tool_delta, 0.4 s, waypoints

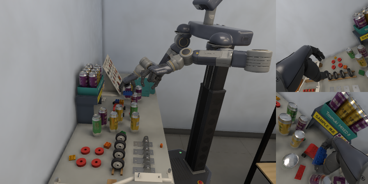R -36 567 1223, 1 100 1, -100 1 -8, 57, tips 15 12 124, 24 84 125, 7 84 125, -11 43 56, -22 42 51. L 76 374 905, -36 93 -10, 89 37 25, 41, tips 15 -19 124, 24 -75 126, 7 -75 126, -10 -40 66, -21 -39 60. Base. Camera 1568, 3 42 91, 100 -6 0

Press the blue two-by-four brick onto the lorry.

R462555552499500513486t503540490i498479497m500479495r500500500l500500500 L501499500500500500501t500501500i500500500m500500500r500500500l500500500 B500500500
